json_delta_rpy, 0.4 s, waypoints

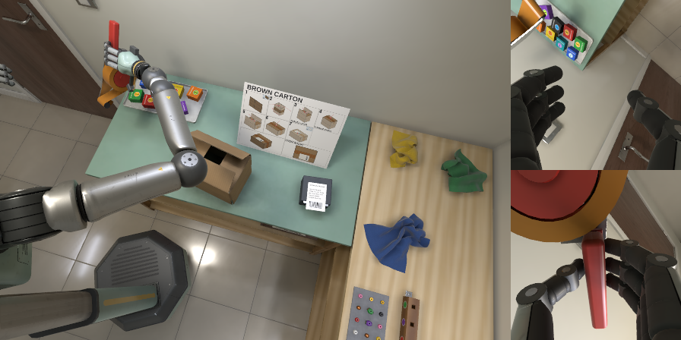R 684 -360 404, 80 57 -17, -39 72 58, 16, tips 0 -18 145, 23 16 146, 0 15 146, -23 15 147. L 627 12 418, 24 -48 -85, 6 88 -48, 71, tips 0 45 145, 23 -44 147, 0 -44 147, -23 -44 147. Base. Camera -157 -673 1224, 34 -8 -94, -23 -97 0

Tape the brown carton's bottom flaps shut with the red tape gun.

{"right": {"position": {"x": 11.3, "y": -6.6, "z": 20.8}, "rotation": {"roll": 8.6, "pitch": 3.7, "yaw": -0.5}, "grip": 0.01, "thumb": {"thumb_x": 0.0, "thumb_y": 32.3, "thumb_z": -18.2}, "index": {"index_x": 0.0, "index_y": -17.2, "index_z": -7.5}, "middle": {"middle_x": 0.0, "middle_y": -17.9, "middle_z": -7.0}, "ring": {"ring_x": 0.0, "ring_y": -18.5, "ring_z": -7.8}}, "left": {"position": {"x": 9.3, "y": 10.7, "z": 9.0}, "rotation": {"roll": 11.9, "pitch": -6.4, "yaw": -27.2}, "thumb": {"thumb_x": 0.0, "thumb_y": 0.7, "thumb_z": 0.0}, "index": {"index_x": 0.0, "index_y": -0.3, "index_z": 0.0}, "middle": {"middle_x": 0.0, "middle_y": -0.3, "middle_z": 0.0}, "ring": {"ring_x": 0.0, "ring_y": -0.8, "ring_z": 0.0}}, "base": {"forward": 0.0, "left": -0.1, "turn_left": 0.0}}
